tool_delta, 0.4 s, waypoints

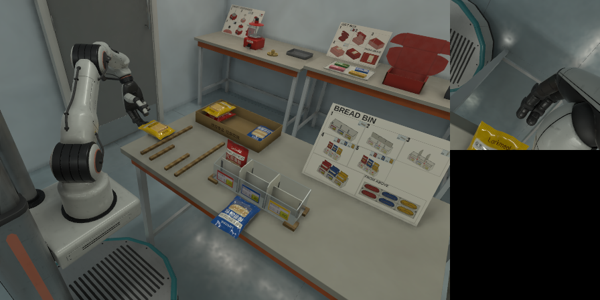R -339 699 1187, 71 34 -62, -24 94 24, 52, tips 21 30 176, 34 103 178, 9 103 178, -14 57 94, -30 56 84. Base. Camera 723, 4 59 81, 100 -7 0

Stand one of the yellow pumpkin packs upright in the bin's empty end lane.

R507508503499494494501t500500500i500500500m500501500r500500501l500500500 B500500500
